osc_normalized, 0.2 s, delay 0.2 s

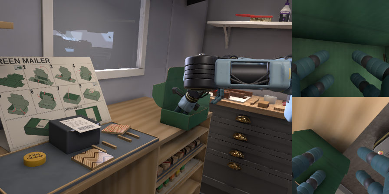R 476 -186 979, 23 38 -90, -77 -49 -41, 46, tips 19 -31 131, 19 31 131, -19 31 131, -19 -30 131. L 535 6 914, 51 -35 -79, 0 -91 41, 30, tips 18 23 131, 19 -23 131, -19 -16 127, -19 23 131. Base. Camera 74 956 1226, 56 -80 -22, -81 -59 8

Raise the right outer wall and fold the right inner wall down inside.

[0.071, 0.125, -0.004, -0.249, -0.171, 0.338, 0.18, 0.000, 0.000, 0.000, 0.000, 0.000, 0.000, 0.000, 0.000, 0.000, 0.000, 0.000, 0.000, -0.002, -0.001, 0.002, 0.000, 0.000, 0.000, 0.47, 0.000, 0.000, 0.000, 0.000, 0.000, 0.000, 0.000, 0.000, 0.000, 0.000, 0.000, 0.000, 0.000, 0.000, 0.000]
